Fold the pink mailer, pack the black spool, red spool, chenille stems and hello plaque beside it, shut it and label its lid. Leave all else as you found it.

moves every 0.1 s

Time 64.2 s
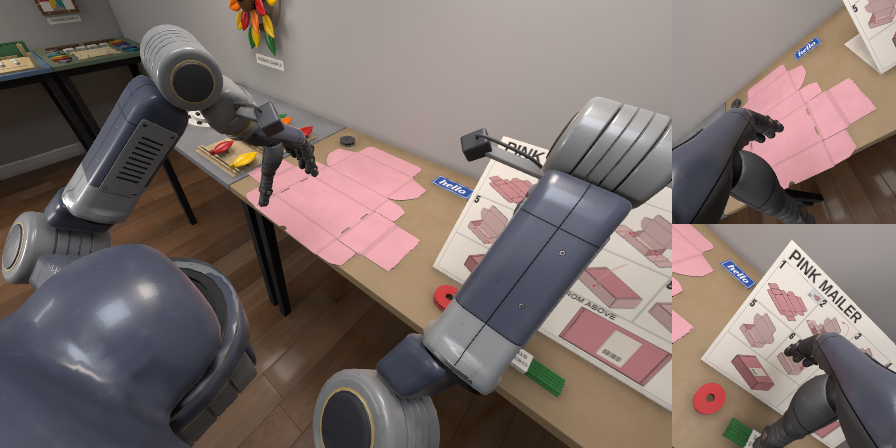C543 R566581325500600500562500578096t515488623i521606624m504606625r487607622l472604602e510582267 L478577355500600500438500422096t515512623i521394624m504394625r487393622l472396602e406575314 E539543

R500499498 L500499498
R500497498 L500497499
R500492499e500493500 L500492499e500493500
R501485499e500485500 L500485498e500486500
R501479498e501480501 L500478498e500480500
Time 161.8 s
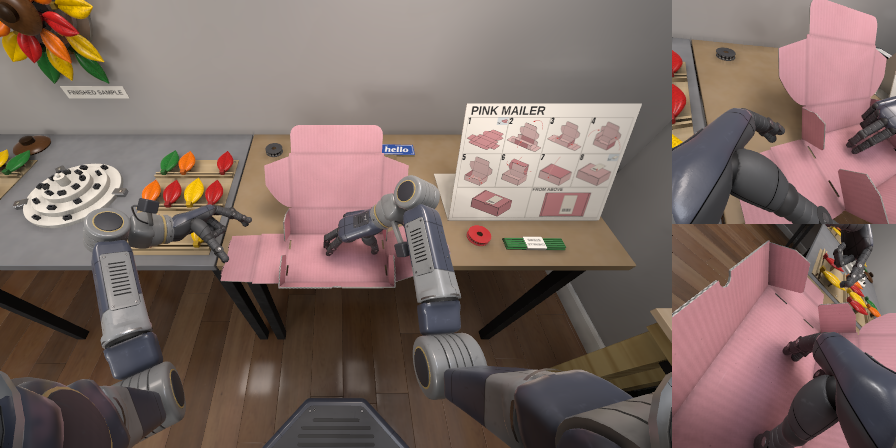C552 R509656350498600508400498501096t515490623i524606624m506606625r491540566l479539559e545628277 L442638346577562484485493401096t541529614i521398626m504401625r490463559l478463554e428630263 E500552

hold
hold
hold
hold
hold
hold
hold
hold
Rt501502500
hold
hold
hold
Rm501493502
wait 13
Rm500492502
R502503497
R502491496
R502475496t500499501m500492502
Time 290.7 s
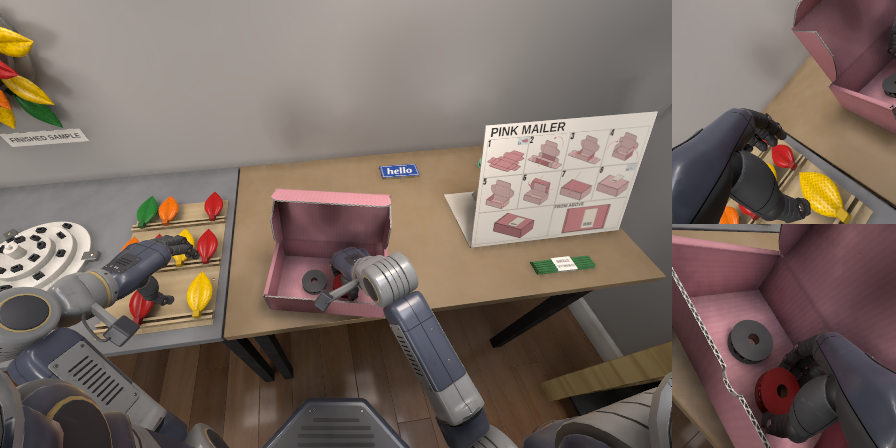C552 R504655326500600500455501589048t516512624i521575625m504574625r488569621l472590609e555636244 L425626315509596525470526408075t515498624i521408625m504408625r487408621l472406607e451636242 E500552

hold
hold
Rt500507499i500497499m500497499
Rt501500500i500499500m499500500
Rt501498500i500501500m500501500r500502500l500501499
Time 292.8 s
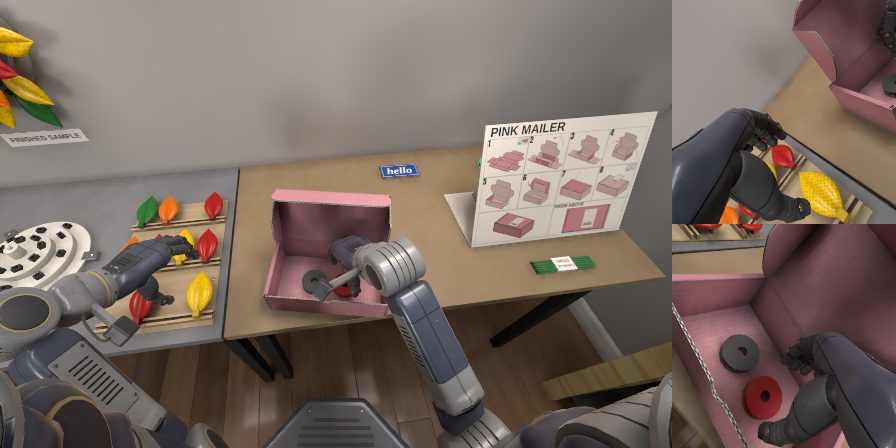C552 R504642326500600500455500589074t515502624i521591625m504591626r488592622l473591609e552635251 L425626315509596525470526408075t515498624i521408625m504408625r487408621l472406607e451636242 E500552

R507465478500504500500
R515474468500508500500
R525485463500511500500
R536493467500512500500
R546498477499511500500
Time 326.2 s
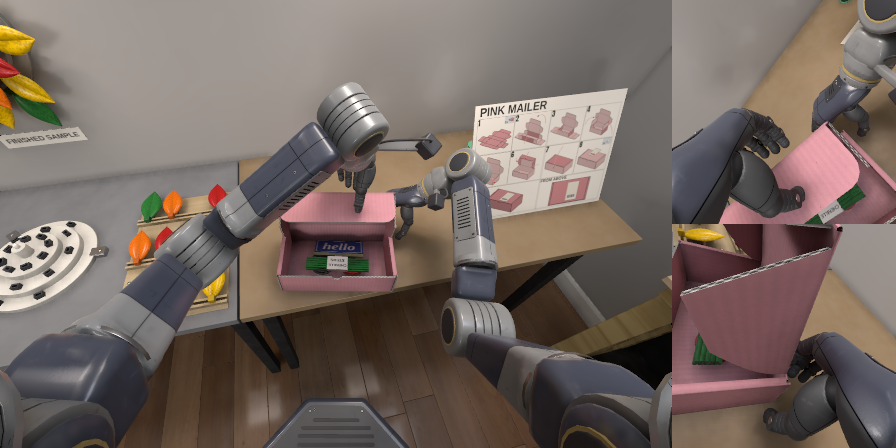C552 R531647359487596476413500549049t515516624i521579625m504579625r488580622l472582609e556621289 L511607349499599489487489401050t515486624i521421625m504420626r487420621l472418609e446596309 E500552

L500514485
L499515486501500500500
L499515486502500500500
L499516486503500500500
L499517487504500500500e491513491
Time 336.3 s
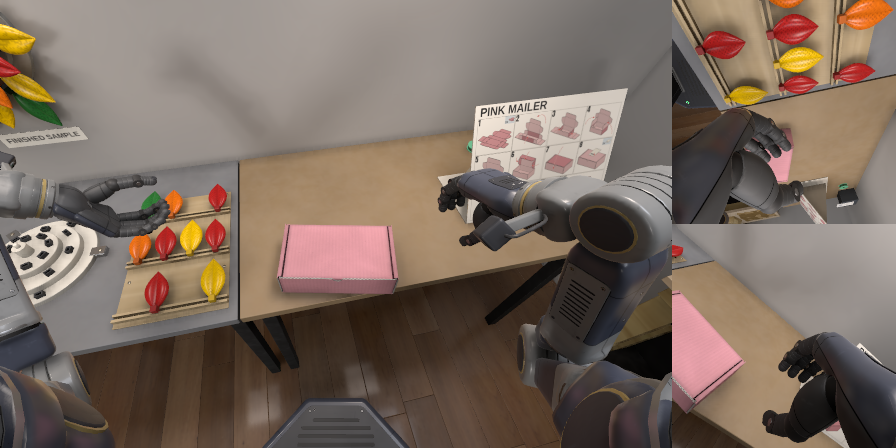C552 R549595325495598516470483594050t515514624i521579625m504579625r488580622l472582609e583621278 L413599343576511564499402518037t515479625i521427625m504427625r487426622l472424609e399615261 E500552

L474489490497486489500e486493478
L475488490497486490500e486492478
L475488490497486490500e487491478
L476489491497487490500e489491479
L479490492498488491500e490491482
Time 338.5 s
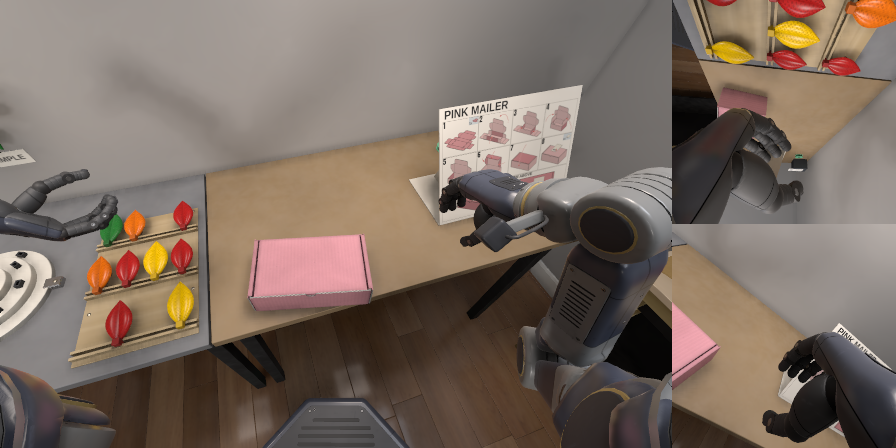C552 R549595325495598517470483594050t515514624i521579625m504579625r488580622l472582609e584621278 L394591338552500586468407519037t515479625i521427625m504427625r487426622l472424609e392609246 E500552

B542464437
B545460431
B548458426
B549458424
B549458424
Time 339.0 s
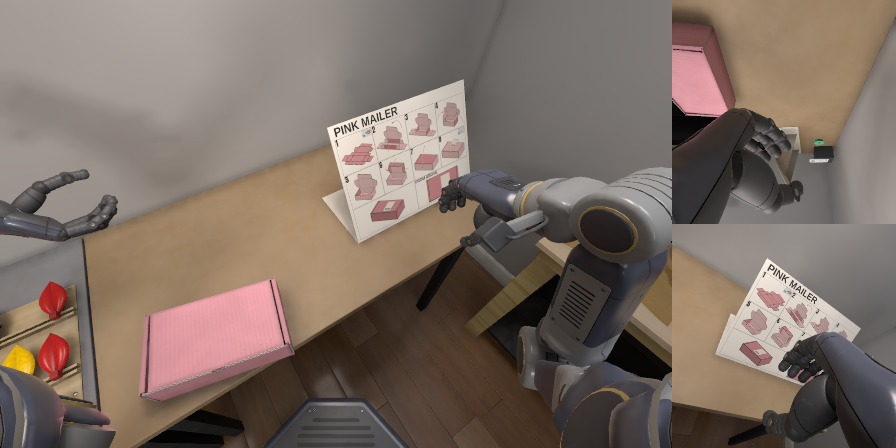C552 R549595325495599516470483594050t515514624i521579625m504579625r488580622l472582609e587621278 L394591337552500586468407519037t515479625i521427625m504427625r487426622l472424609e394609251 E500552

B548458427
B546461431
B541465437
B536469444
B531474453
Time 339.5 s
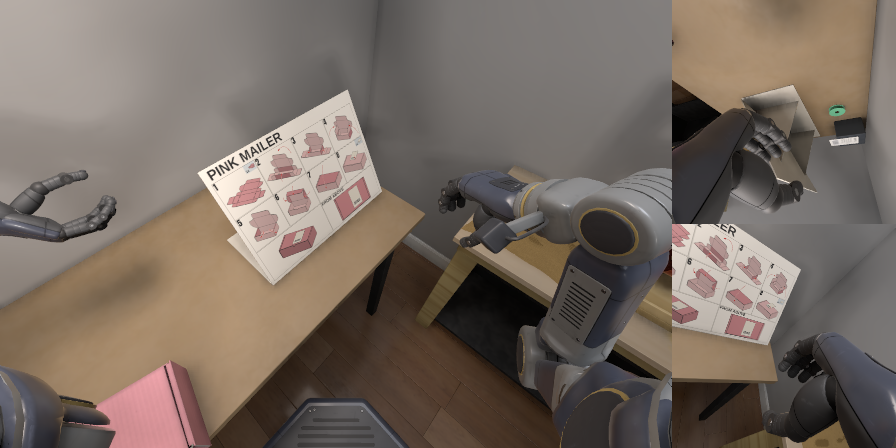C552 R549596324495599516470483594050t515514624i521579625m504579625r488580622l472582609e583621276 L393591337552500586468407520037t515479625i521427625m504427625r487426622l472424609e391609244 E500552

B524481464
B516487476
B508493488
hold
hold
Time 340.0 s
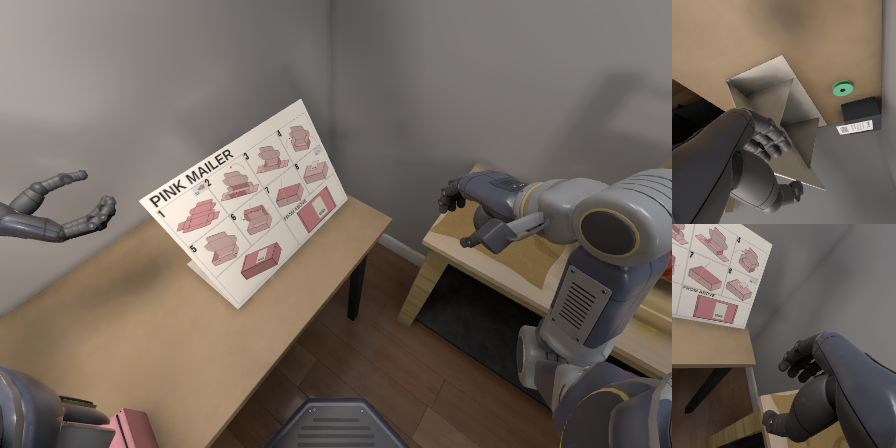C552 R549595324494598516470483594050t515514624i521579625m504579625r488580622l472582609e583621277 L393591337552500586468407519037t515479625i521427625m504427625r487426622l472424609e391609244 E500552

hold
hold
hold
hold
hold
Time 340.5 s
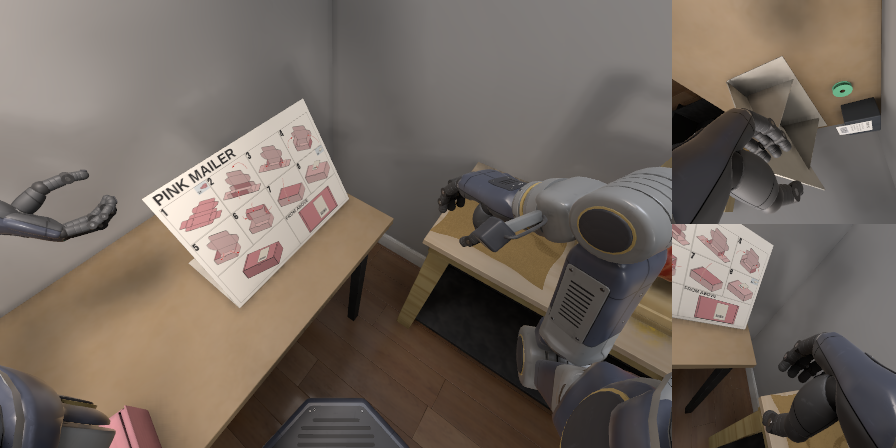C552 R549596325495599516470483594050t515514624i521579625m504579625r488580622l472582609e583621277 L394592337552500586468407519037t515479625i521427625m504427625r487426622l472424609e391609245 E500552

hold
L505510507
L510522517501501500500
L514530525502501500500
L516535528
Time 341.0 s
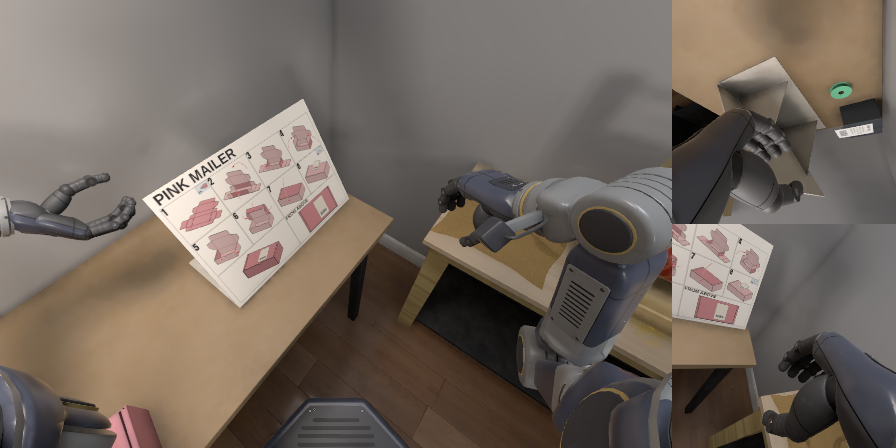C552 R549595325495598516470483594050t515514624i521579625m504579625r488580622l472582609e583621278 L397600344553499585468407518037t515479625i521427625m504427625r487426622l472424609e394613248 E500552

L518536530502501500500
L518535531e510508512
L520533533501500500500e508505514
L522529535501500500500e508503518
L525525537501501501500e507500522
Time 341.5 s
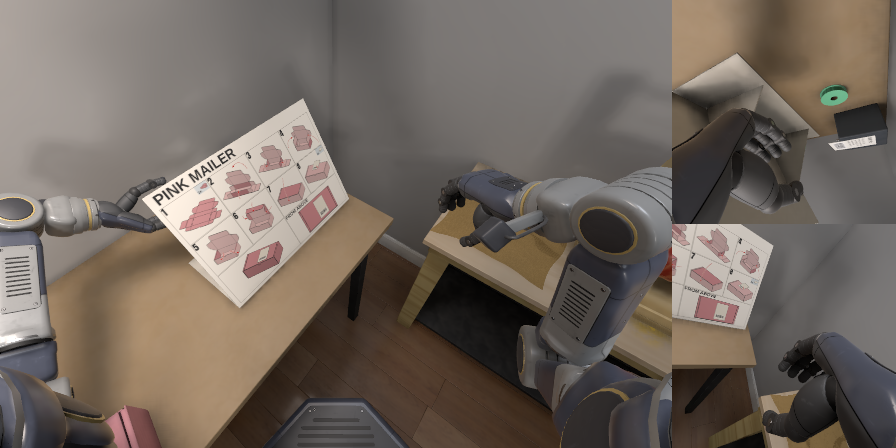C552 R549595325495598517470483594050t515514624i521579625m504579625r488580622l472582609e583621278 L407619363554496584468407516037t515479625i521427625m504427625r487426622l472424609e400617256 E500552

L526522537501501501500e506498524
L526518536e506496525
L524515534501500500500e506495525
L519512527
L513508519501500500500
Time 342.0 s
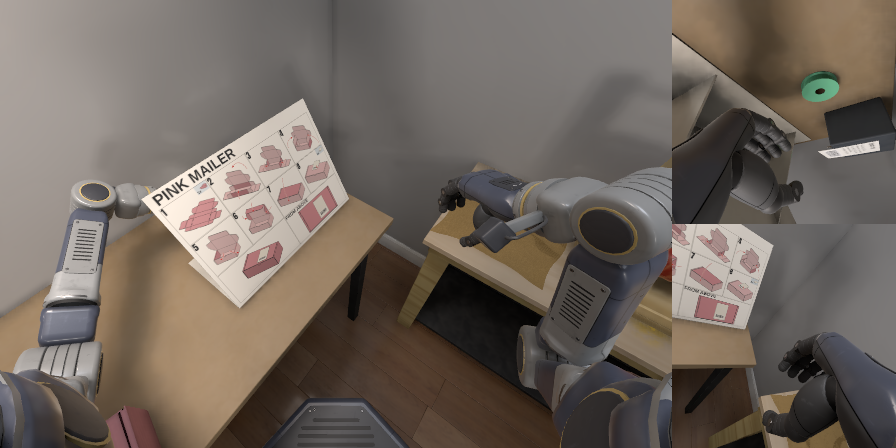C552 R549595325495598516470483594050t515514624i521579625m504579625r488580622l472582609e583621277 L420629382555495583469406515037t515479625i521427625m504427625r487426622l472424609e403615268 E500552

L506503509
hold
L500498499
hold
hold
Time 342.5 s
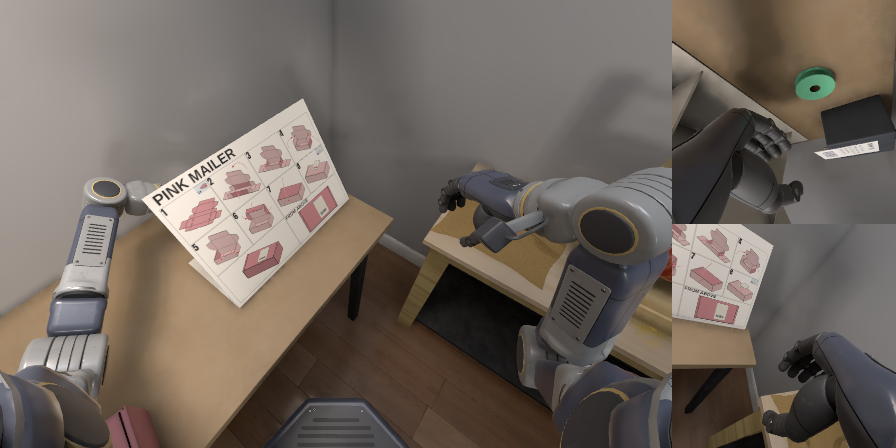C552 R549595325495598517470483594050t515514624i521579625m504579625r488580622l472582609e583621278 L421630385555495583469406515037t515479625i521427625m504427625r487426622l472424609e404615271 E500552

hold
Le496496499
Le489491497
Le484488497
Le483486497
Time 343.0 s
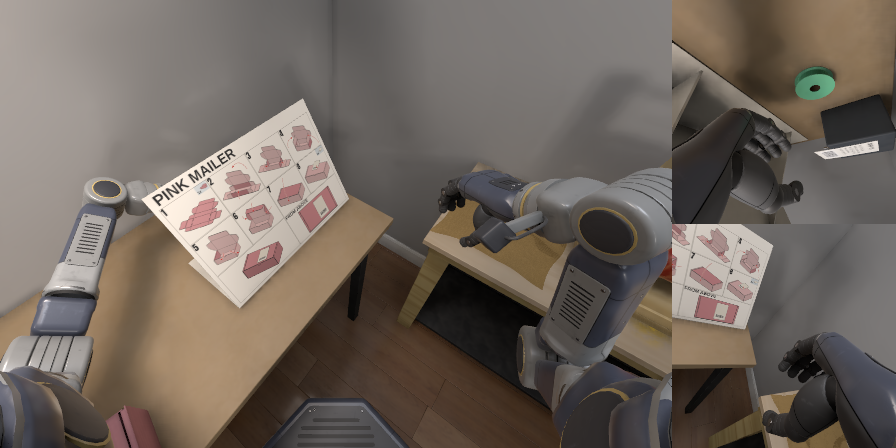C552 R549595325495598517470483594050t515514624i521579625m504579625r488580622l472582609e583621277 L421630385555495583469406515037t515479625i521427625m504427625r487426622l472424609e400612269 E500552

Le483484498
Le484483499
Le485482499
Le486482500
hold
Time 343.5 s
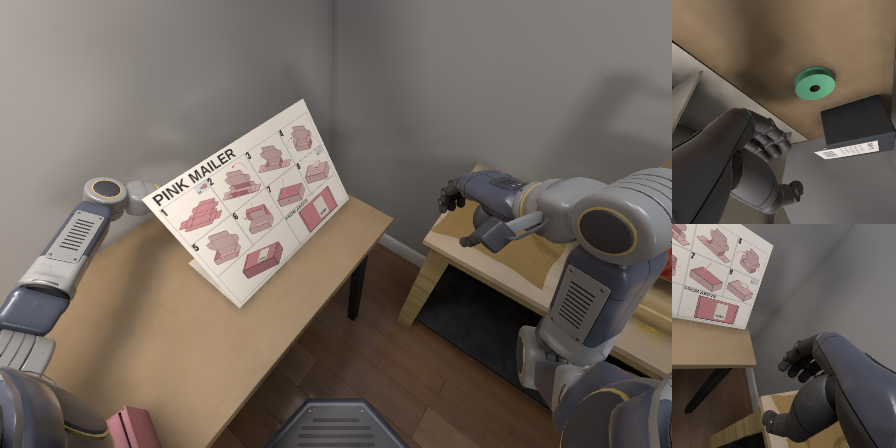C552 R549595325495598516470483594050t515514624i521579625m504579625r488580622l472582609e583621277 L421630385555495583469406515037t515479625i521427625m504427625r487426622l472424609e391603268 E500552

hold
hold
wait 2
Re508498503 Le498501501
R500499499e514496506 Le497503501
Re517495508 L501498499e497505501
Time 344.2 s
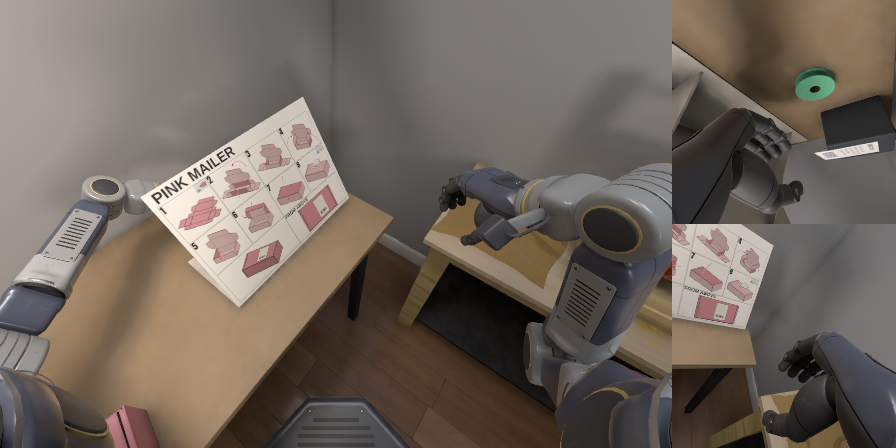C552 R549594325495598517470483594050t515514624i521579625m504579625r488580622l472582609e586618279 L421629384555495583469406515037t515479625i521427625m504427625r487426622l472424609e390601268 E500552

Re518494509 Le497506501
Re519494510 L500498499e496507501
R501499499e519493511 Le496509501
Re519492512 Le496510501
Re518491512 Le495510501
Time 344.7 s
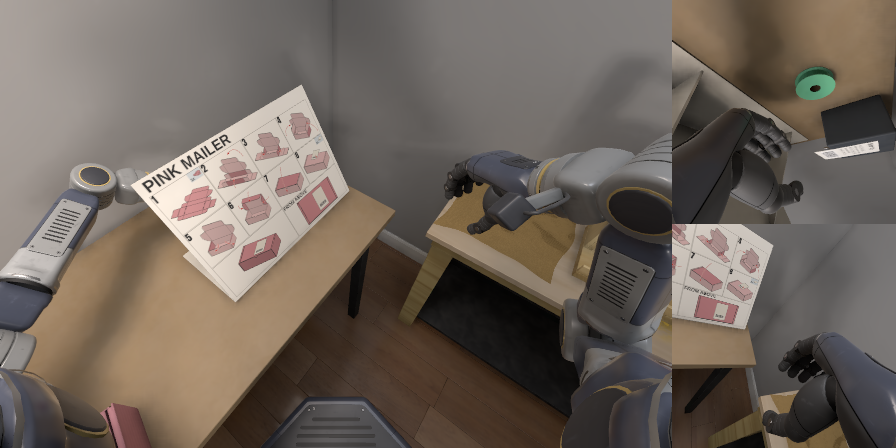C552 R549586325495599516470483594050t515514624i521579625m504579625r488580622l472582609e597607284 L421621384555495583469406515037t515479625i521427625m504427625r487426622l472424609e388598268 E500552

Re517492511 Le495511502
Re515492510 Le495511502
Re513492509 Le495511502
Re511493508 Le496511502
Re509494507 Le496511503
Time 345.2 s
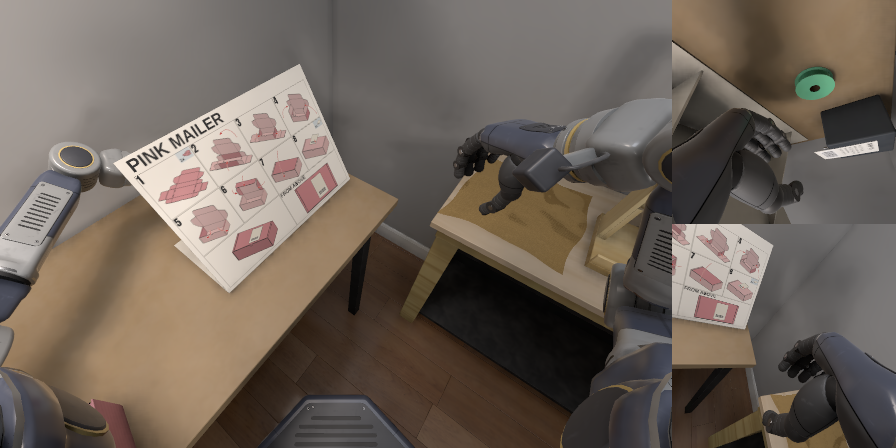C552 R549574325495599516470483594050t515514624i521579625m504579625r488580622l472582609e605591290 L421609384555495583469406515037t515479625i521427625m504427625r487426622l472424609e385592268 E500552

Re508495506 Le496510503
Re507496505 Le497510503
Re505497504 Le497510503
Re504498504 Le498509503
Re503499503 Le498507503
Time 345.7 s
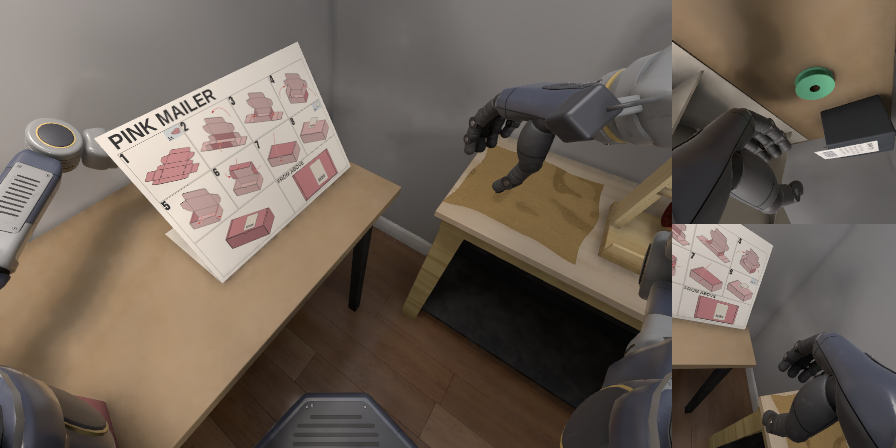C552 R549563325495599516470483594050t515514624i521579625m504579625r488580622l472582609e608578293 L421598384555495583469406515037t515479625i521427625m504427625r487426622l472424609e383587269 E500552

Re502499502 L501500499e498506502
Re502500501 Le499505502
R501501499e501501500 Le500505502
hold
Re500501500 Le500502501
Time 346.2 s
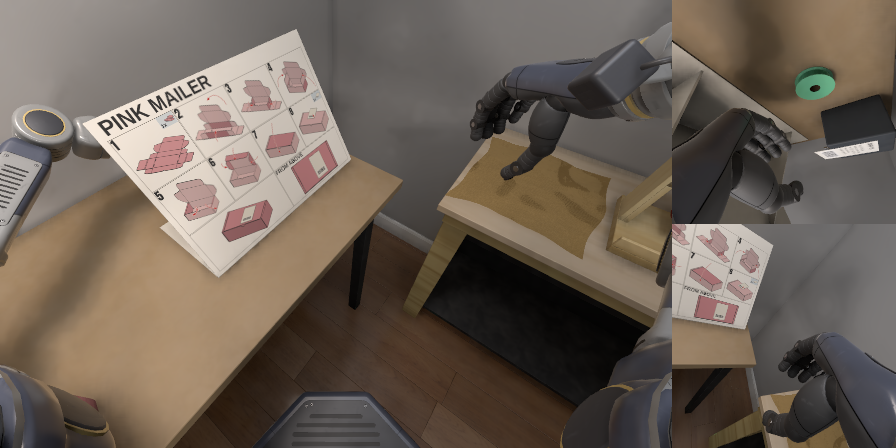C552 R549559325495599516470483594050t515514624i521579625m504579625r488580622l472582609e609572293 L421593384555495583469406515037t515479625i521427625m504427625r487426622l472424609e382584270 E500552

hold
hold
hold
L502501501
L508507510501500500500
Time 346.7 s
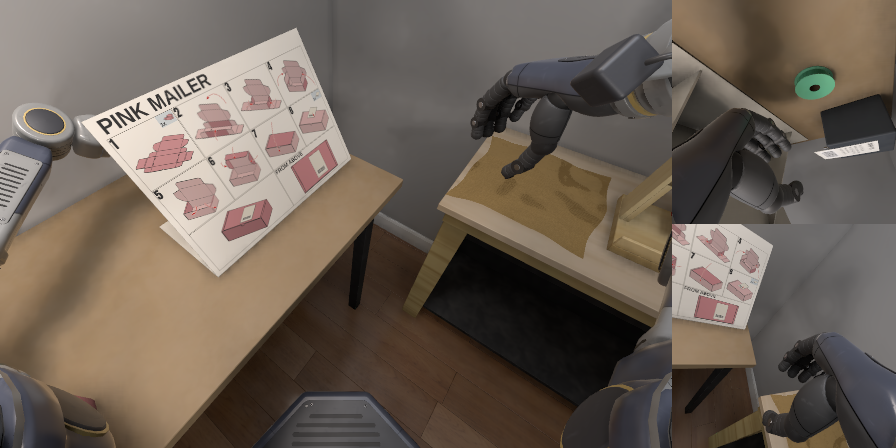C552 R549558325495598516470483594050t515514624i521579625m504579625r488580622l472582609e609572293 L422593385555494583469406514037t515479625i521427625m504427625r487426622l472424609e382584270 E500552

R500500499 L515513519502501499500
L520517525502502499500
L521518528502501499500
L520515527502501499500
L519512524501501499500
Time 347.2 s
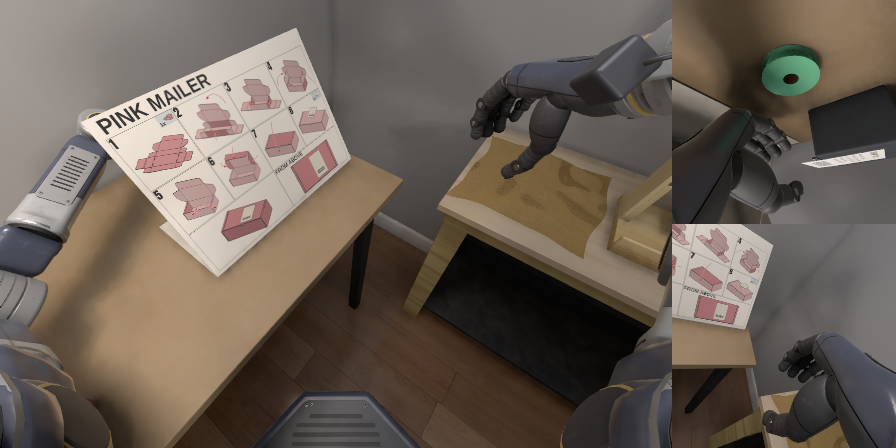C552 R549558325495598516470483594050t515514624i521579625m504579625r488580622l472582609e609572293 L432602400557490581467406512037t515479625i521427625m504427625r487426622l472424609e391588283 E500552

L517507522501500499500
L515503519e514494520
L514500517
L513499517
L513500517
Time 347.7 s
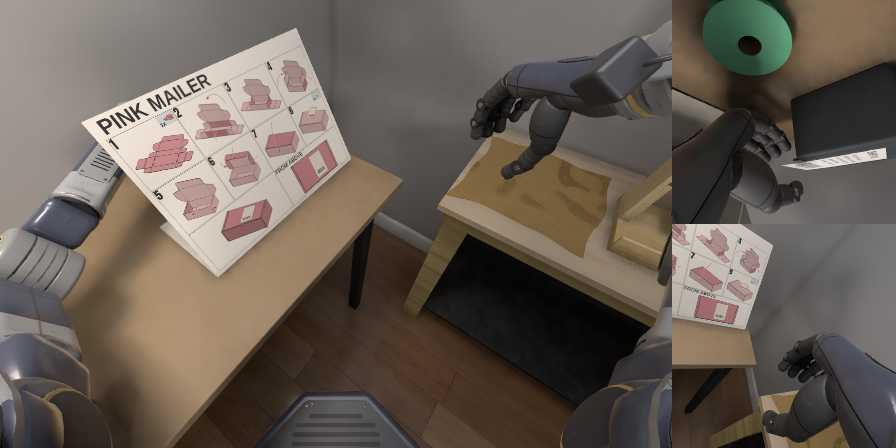C552 R549558325495598517470483594050t515514624i521579625m504579625r488580622l472582609e609572293 L440604411557489581466407511037t515479625i521427625m504427625r487426622l472424609e399586294 E500552

L511500515
L507500508
hold
hold
hold
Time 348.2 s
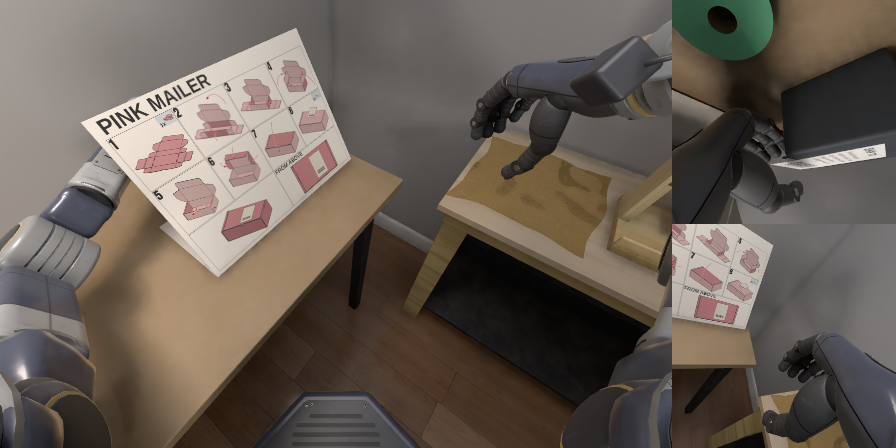C552 R549558325495598516470483594050t515514624i521579625m504579625r488580622l472582609e609572293 L443604414557489581466406511037t515479625i521427625m504427625r487426622l472424609e403585298 E500552

L499499499t500495500i500503500m500504500r500505500l500505500
L499499500i500504500r500506500
Lt500495500m500505500r500506500l500505500
Lt500495500i500504500m500505500r500506500l501505500
Lt500496500i500504500m500505500r500506500l501505500
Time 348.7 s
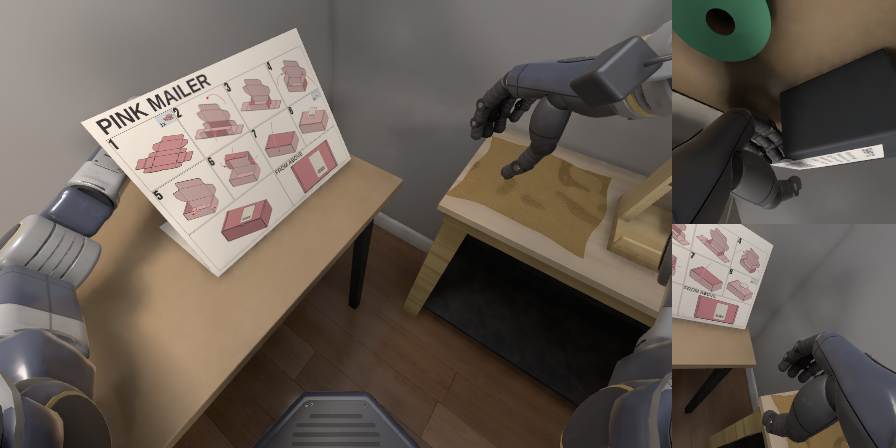C552 R549558325495598516470483594050t515514624i521579625m504579625r488580622l472582609e609572293 L442604415557490581466406512025t515473625i521432625m504433625r487434622l472431609e403584298 E500552

Lt500496500m500505500r500506500l500505500
Lt500496500i500504500m500505500r500506500l500505500
Lt500496500i500504500m500505500r500506500l500505500
Lt500495500m500505500r500506500l500505500
Lt500495500i500504500m500505500r500506500l500505500
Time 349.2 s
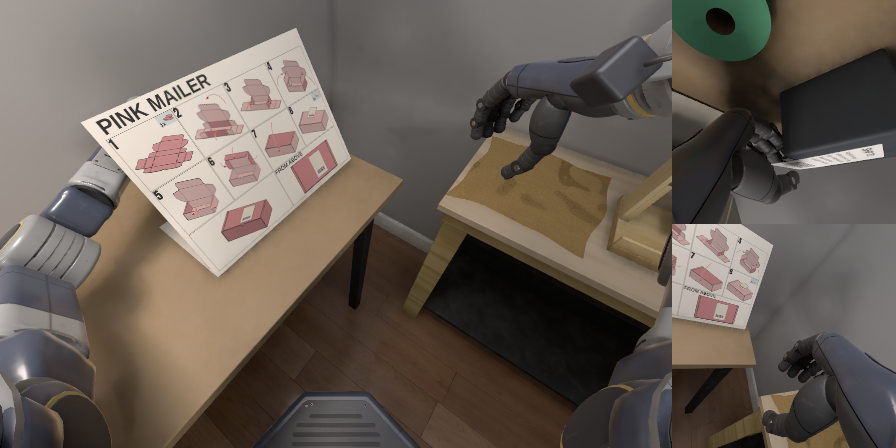C552 R549558325495598516470483594050t515514624i521579625m504579625r488580622l472582609e609572293 L442604415557489581466406511012t515467625i521438625m504441625r487444622l472439609e403584298 E500552

Lt500495500i500504500m500505500r500506500l500505500
Lt500495500i500504500m500505500l500505500
Lt499495500i500504500m500505500l500505500
L500498499t499495500i500504500m500505500l500504500
L500495499t500500499i500504500
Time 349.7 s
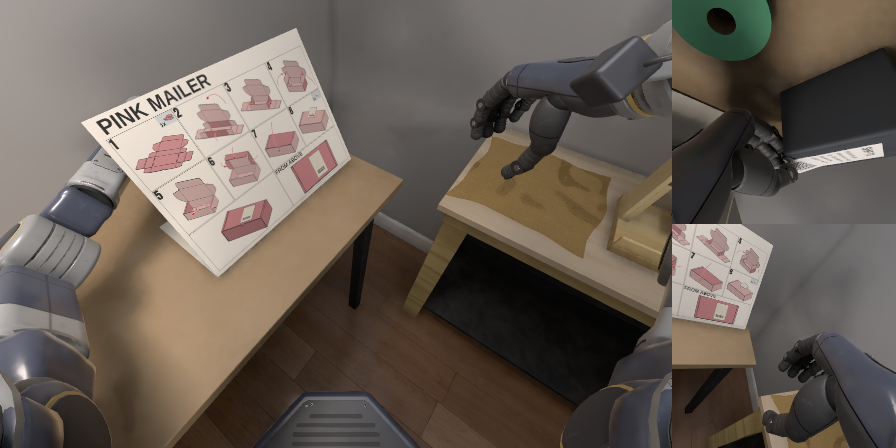C552 R549558325495598517470483594050t515514624i521579625m504579625r488580622l472582609e609572293 L442604415557489581466406511002t515462625i521443625m504446626r487449622l472446609e403584298 E500552

L500491499501500501500t500500499i500504500m500501499
L500489500501500502500i500504500
L500488499501500502500t500498499i500502500m500501499r500502500l500502500
L499487499501500502500t501491497i499502498m500503499r500504500l500503500
L499486499502500502500t502483494i499506497m500506498
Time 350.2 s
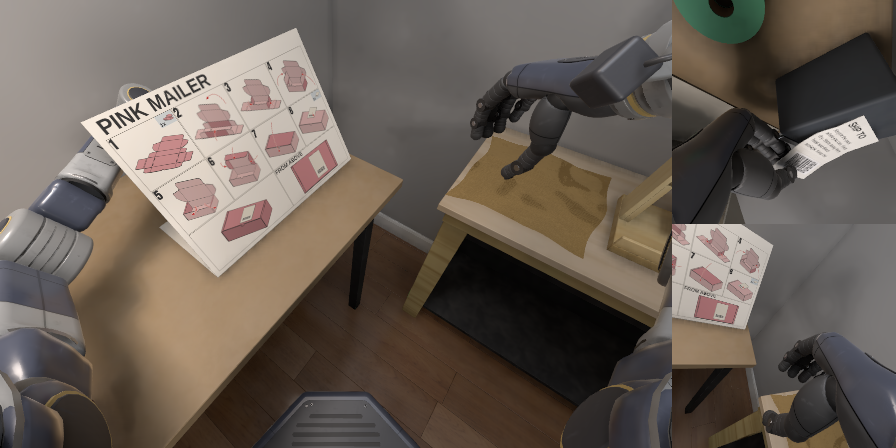C552 R549558325495598516470483594050t515514624i521579625m504579625r488580622l472582609e609572293 L442598415558490581470405510000t515460624i521447625m504448625r487451622l472449609e402582298 E500552

L498484499502500502500t502479492i499509496m501506498
L497483499502499502500t502482493m501506497
L496482497502499502500i499511495
L496481495m500507496e493489498
L495481493501500501500
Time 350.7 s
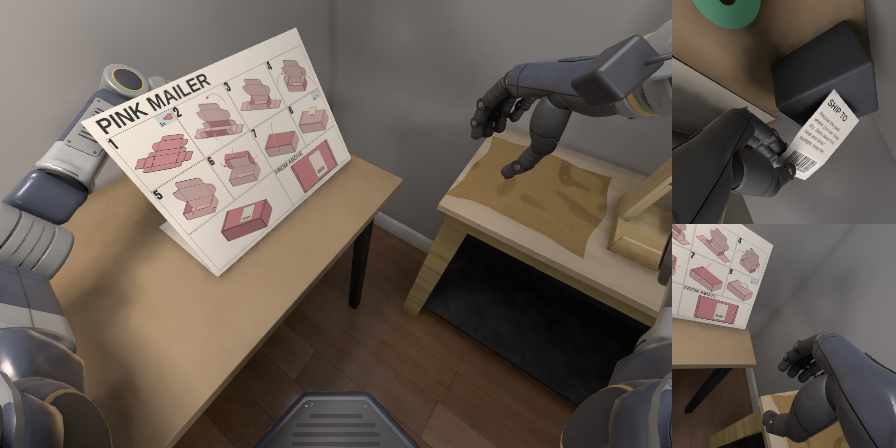C552 R549558325495598516470483594050t515514624i521579625m504579625r488580622l472582609e609572293 L440588414557489581473404507000t516458623i520447625m504449625r487453622l472450609e399577297 E500552

L495483492
L497490494
L499496497
hold
hold
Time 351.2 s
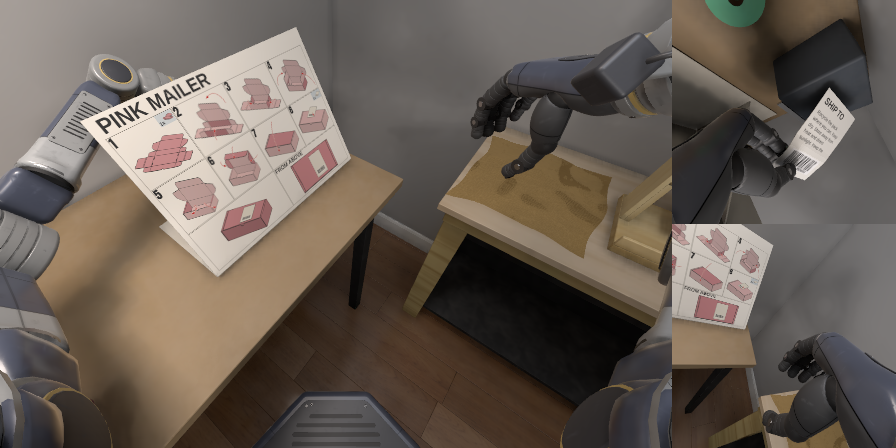C552 R549558325495598516470483594050t515514624i521579625m504579625r488580622l472582609e609572293 L439584412557489581473404506000t515458623i520447625m504449625r487453622l472450609e396575296 E500552

L493497488499500500500
L485495476498500499500
L479494468497500499500t501484493
L478493465497500499500
L477493463497499499500e478500468
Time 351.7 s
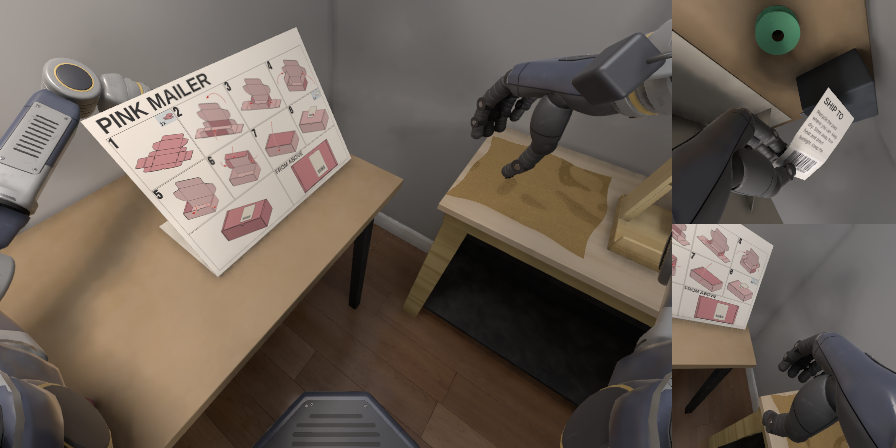C552 R549558325495598516470483594050t515514624i521579625m504579625r488580622l472582609e609572293 L430582398556492582472405510000t515458623i520447625m504449625r487453622l472450609e388576285 E500552

L476494462497499499500e479499466
L475495459497499499500e481501464
L474496458497498499500
L474497457496498499500
L474497458496498499500
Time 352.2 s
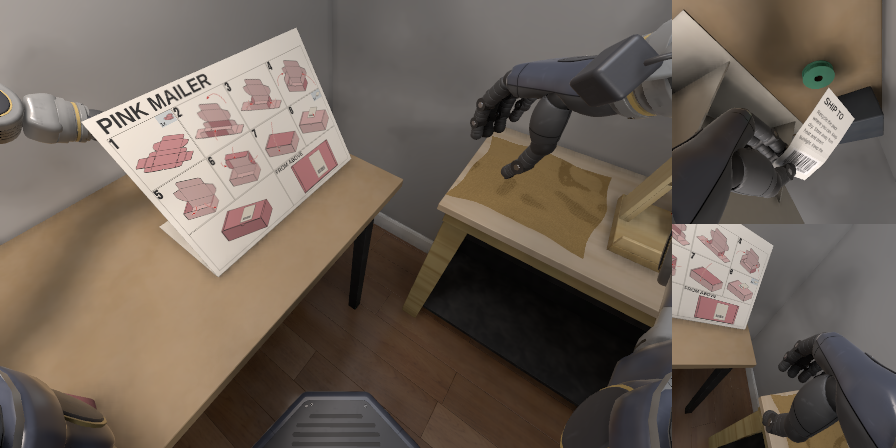C552 R549558325495598516470483594050t515514624i521579625m504579625r488580622l472582609e609572293 L416580375553497585469406516000t515458623i520447625m504449625r487453622l472450609e378577264 E500552

L476497460497498499500e491501464
L478497463497498499500t500484494
L483497470
L488498479498500500500
L494499489499500500500
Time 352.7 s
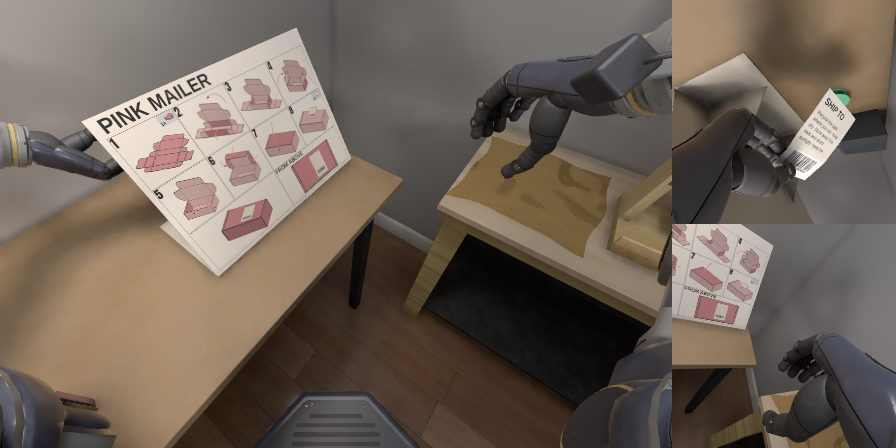C552 R549558325495598517470483594050t515514624i521579625m504579625r488580622l472582609e609572294 L406579360551500586468407519000t515458624i520447625m504449625r487453622l472450609e375578248 E500552

hold
hold
hold
hold
R501498499 L500498499
R501493499e500494500 L500493499e500492500
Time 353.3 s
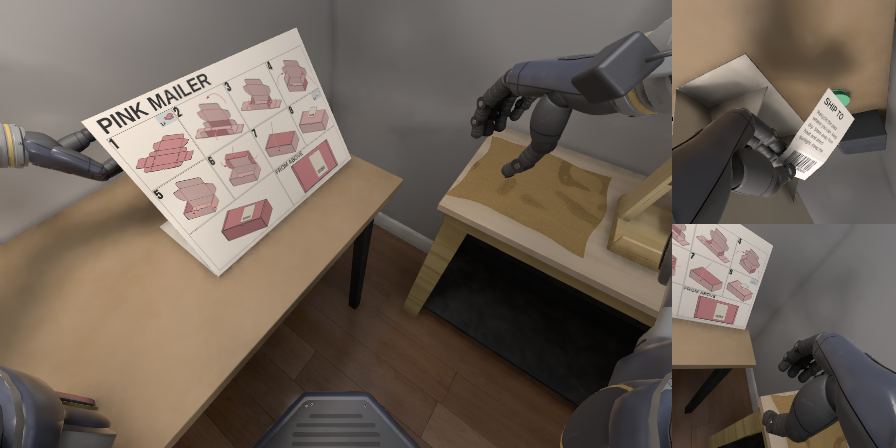C552 R549558325495599516470483594050t515514624i521579625m504579625r488580622l472582609e609572293 L406579359551500586468407519000t515458624i520447625m504449625r487453622l472450609e375579247 E500552

R500487499e500487500 L501487499e500485500
R500481498e500482500 L501481499e500481501
R501477498e500478501 L500476499e500478502
R501473499e500475502 L500473499e499476502
R501478499e500478501 L501477499e500480502
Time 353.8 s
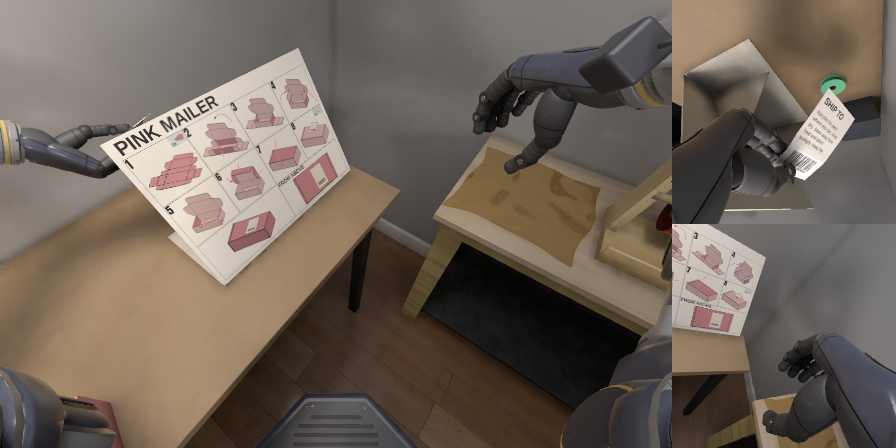C552 R549556325495598517470483594050t515514624i521579625m504579625r488580622l472582609e609571294 L406577359551500586468407519000t515458624i520447625m504449625r487453622l472450609e375578248 E500552

R500481499e500482500 L501480499e500482501
R500482499e500483500 L501482499t499484493i500510496m501508496e500482501
R501482499e500483500 L501482499e500482501
R501483499e500484500 L500482499e500483501
R501483499e500484500 L500482499e500483501
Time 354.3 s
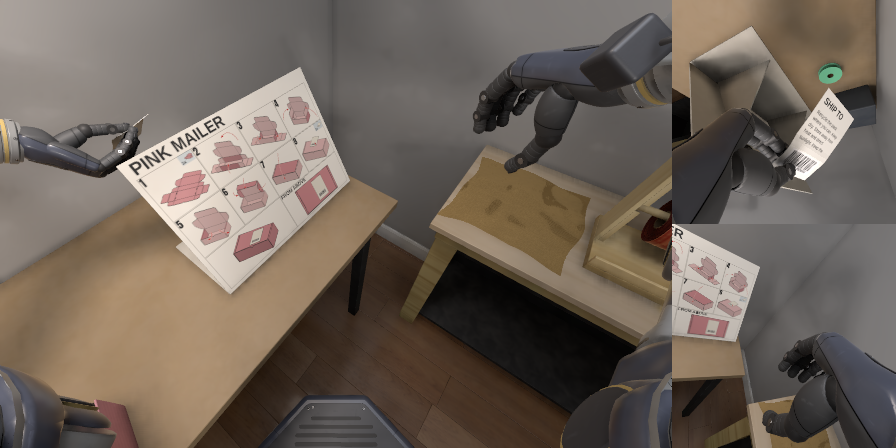C552 R549556325495598516470483594050t515514624i521579625m504579625r488580622l472582609e609571294 L406577359551500586468407519000t515458623i520447625m504449625r487453622l472450609e375578248 E500552

R500484499e500484500 L501483499e500484501
R500484498e499485500 L501484499e500484501
R501483498e499484500 L500483499e501483501
R501479499e500481500 L500479499e500480501
R501480499e500481500 L501480498e500480501
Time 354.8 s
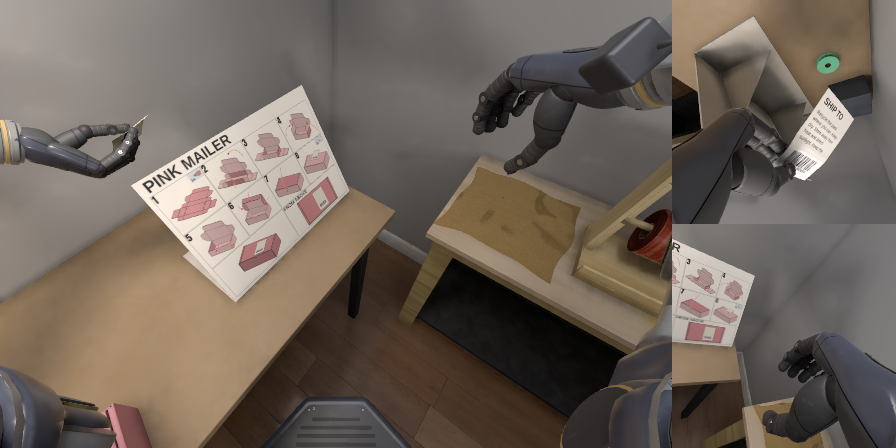C552 R549556325495598517470483594050t515514624i521579625m504579625r488580622l472582609e609571294 L406577359551500586468407519000t515458623i520447625m504449625r487453622l472450609e375578248 E500552

R501482499e500482500 L501481498e500481500
R500485499e500485499 L501484499e501484500
R500490499e500490498 L500489499e501487500
L501496499e501495501
hold
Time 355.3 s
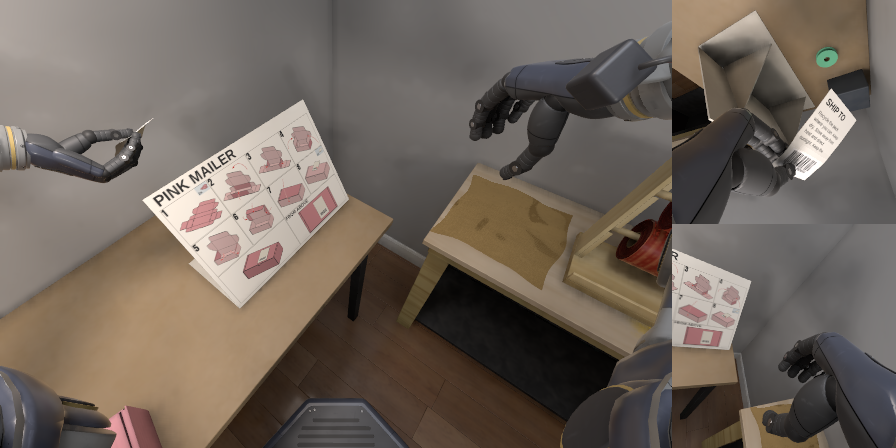C552 R549559325495598517470483594050t515514624i521579625m504579625r488580622l472582609e609572293 L406580359551500586468407519000t515458623i520447625m504449625r487453622l472450609e375579247 E500552

hold
hold
R501499498
B499501501
B494504508
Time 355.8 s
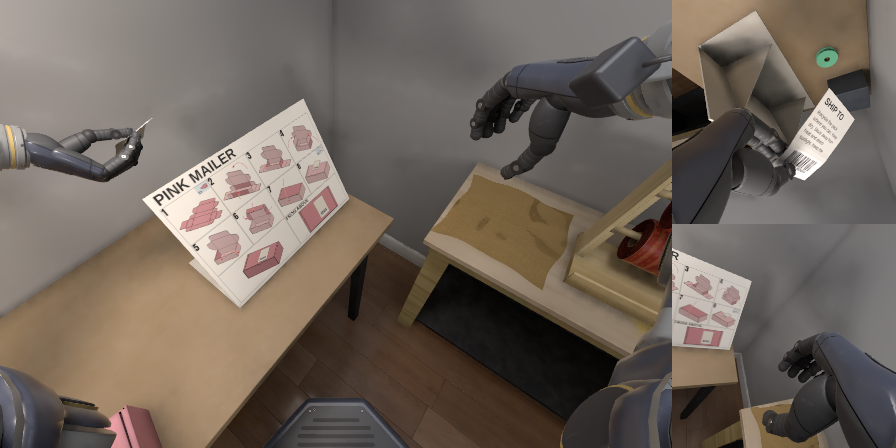C552 R549558325495599516470483594050t515514624i521579625m504579625r488580622l472582609e609572293 L406580359551500586468407519000t515458623i520447625m504449625r487453622l472450609e375579247 E500552

B486509520
B478514532
B470519543
B462524553
B456527561
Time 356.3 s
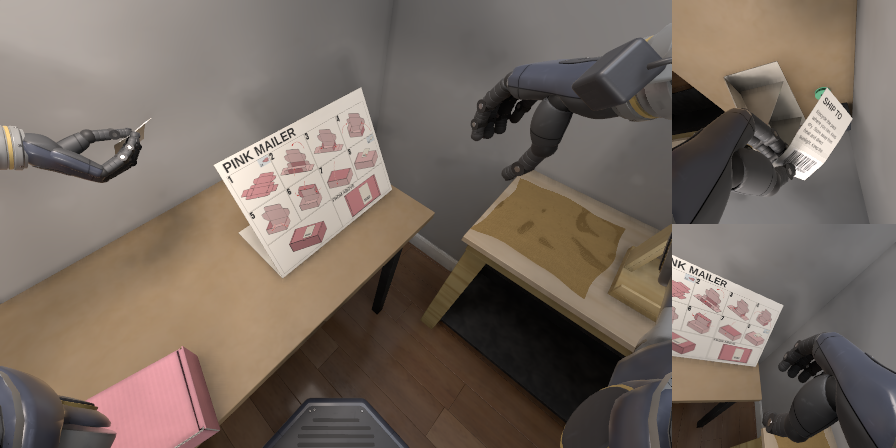C552 R549558324495598516470483594050t515514624i521579625m504579625r488580622l472582609e612572292 L406580358551500586468407519000t515458623i520447625m504449625r487453622l472450609e377579251 E500552

B452529568
B449530573
B447531575
B446531575
B447531574
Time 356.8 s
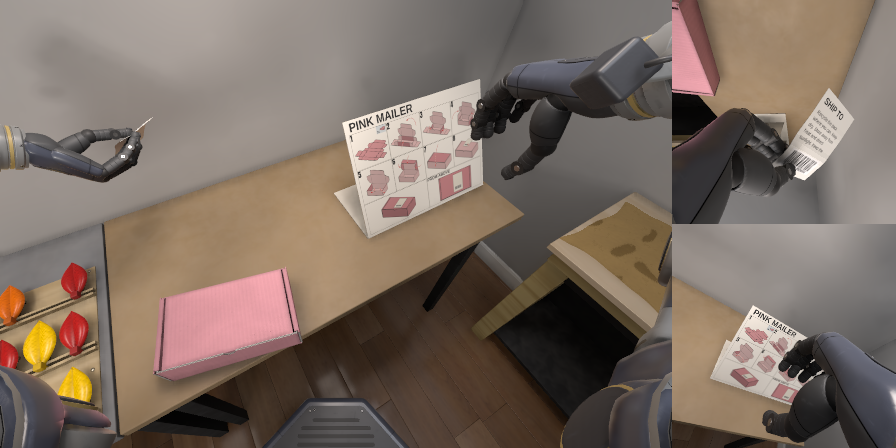C552 R549558325495599516470483594050t515514624i521579625m504579625r488580622l472582609e614572293 L406580359551500586468407519000t515458623i520447625m504449625r487453622l472450609e378579253 E500552

B450529570
Lt498485493m501509495 B455527564
B460524557
L503499501 B467521548
B474516537
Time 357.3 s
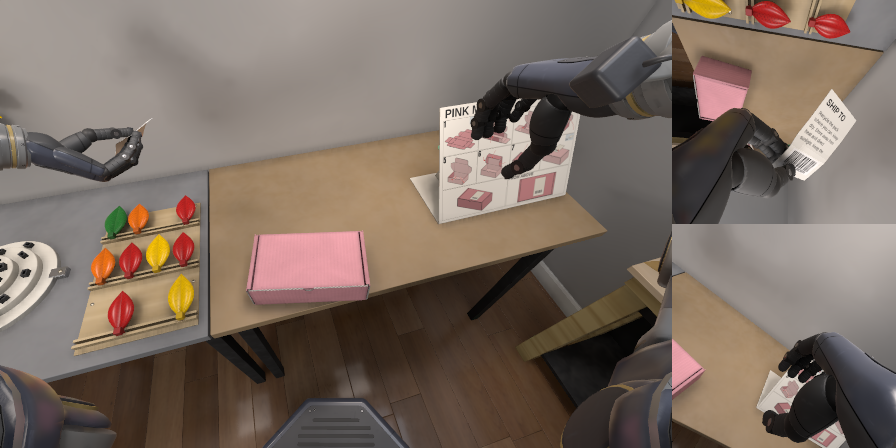C551 R549558325495598517470483594050t515514624i521579625m504579625r488580622l472582609e612572294 L406580360551500586468407519000t515458623i520447625m505449625r487453622l472450609e377579252 E500552

B482511526
B491506514
hold
hold
hold
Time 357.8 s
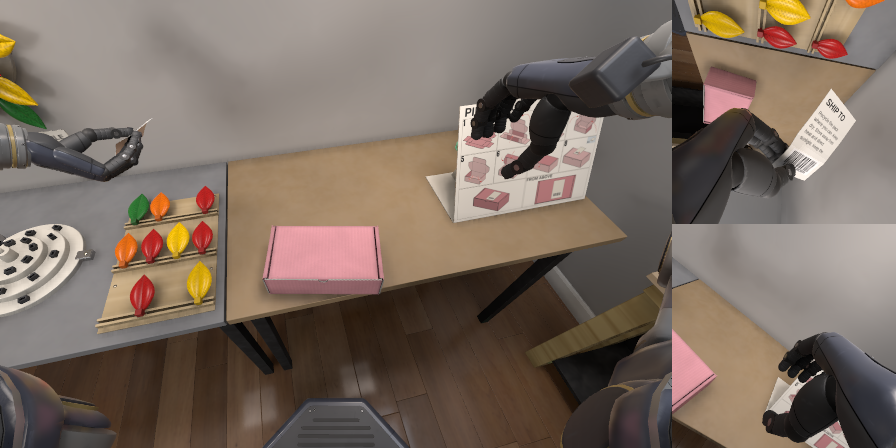C552 R549558325495599516470483594050t515514624i521579625m504579625r488580622l472582609e609572293 L406580359551500586468407519000t515458623i520447625m505449625r487453622l472450609e375578247 E500552

hold
hold
hold
hold
hold
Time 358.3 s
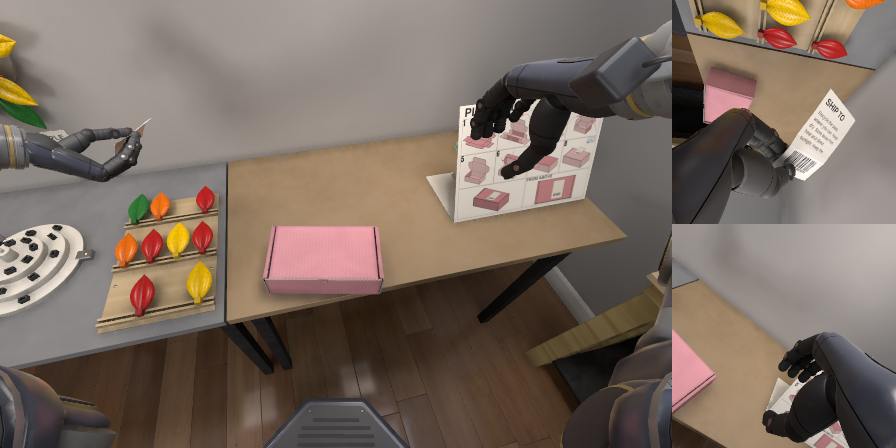C552 R549558325495598517470483594050t515514624i521579625m504579625r488580622l472582609e609572294 L406580359551500586468407519000t515458623i520447625m505449625r487453622l472450609e375579248 E500552

hold
hold
R498511503499497499500e506504491 L511503496499506500500
R495524509498494499500e513511481 L522508493498513500500
R494534515497491499500e514512476 L527511493497516500500
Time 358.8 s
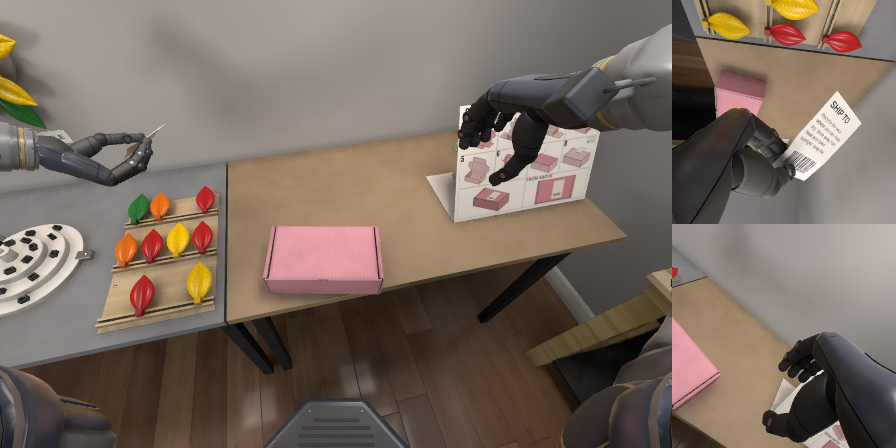C552 R547565328495599514464485592050t515514624i521579625m504579625r488580622l472582609e612574290 L412582357561502579470408525000t515458623i520447625m505449625r487453622l472450609e376579250 E500552

R494540518496489498500e509515480 L528511493497517500500t499485494i500509497m500509495
R493543519496489498500e500524489 L529511493497517500500
R491544519496488498500e493529496 L529512493497517500500
R491544519496488498500e489528499 L529511492497517500500
R491544518496488498500e489525499 L528511493497517500500
